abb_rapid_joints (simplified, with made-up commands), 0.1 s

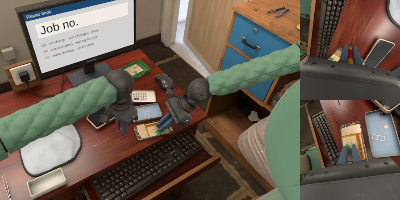R joints 80 64 -113 121 90 -26 -31, 607 -194 21, 15 66 -74, 97 -22 0, 13. L joints 71 27 -88 111 72 -90 10, 635 -45 79, 0 0 -100, 97 26 0, 13. Torso joints 663. Base. Camera 95 211 824, 58 -40 -71, -53 -85 4
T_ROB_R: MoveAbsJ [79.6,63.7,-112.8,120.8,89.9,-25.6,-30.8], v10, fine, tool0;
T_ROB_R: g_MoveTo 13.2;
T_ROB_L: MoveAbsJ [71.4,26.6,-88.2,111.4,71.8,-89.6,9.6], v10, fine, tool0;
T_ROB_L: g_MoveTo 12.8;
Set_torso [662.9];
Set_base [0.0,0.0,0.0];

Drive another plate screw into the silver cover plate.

T_ROB_R: MoveAbsJ [79.5,63.4,-113.0,120.6,89.3,-25.7,-30.2], v30, fine, tool0;
T_ROB_R: g_MoveTo 13.4;
T_ROB_L: MoveAbsJ [68.9,24.0,-85.6,110.2,69.9,-92.3,36.7], v150, fine, tool0;
T_ROB_L: g_MoveTo 0.0;
Set_base [-0.1,-0.1,0.0];
